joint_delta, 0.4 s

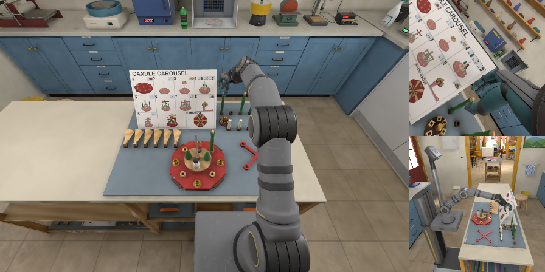R joints -5 44 -6 60 32 38 -38, 687 71 225, 10 7 -99, 93 36 12, 28, tips 13 19 105, 20 60 106, 6 60 105. Torso joints 576. Base. Head 0 52. Camera 16 159 722, 62 0 -78, 0 -100 0

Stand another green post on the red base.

R471695408246455511694499t500500500i500500500m500500500 B500500500 E500500
